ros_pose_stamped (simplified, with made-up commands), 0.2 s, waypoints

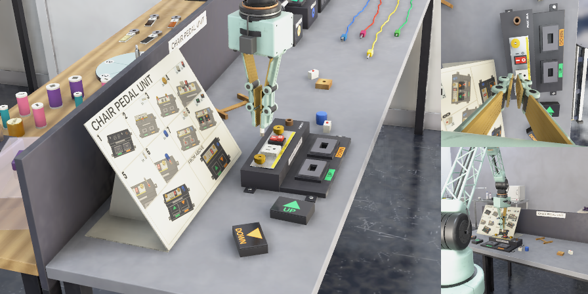R 751 260 135, 1 2 -100, -97 24 0, 9. Camera 274 1689 864, 33 -82 -47, -94 -35 -6
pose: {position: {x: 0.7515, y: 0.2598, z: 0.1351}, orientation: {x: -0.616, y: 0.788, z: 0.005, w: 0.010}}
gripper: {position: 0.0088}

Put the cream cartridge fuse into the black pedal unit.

pose: {position: {x: 0.7418, y: 0.1968, z: 0.1303}, orientation: {x: -0.696, y: 0.718, z: 0.003, w: 0.001}}
gripper: {position: 0.0067}
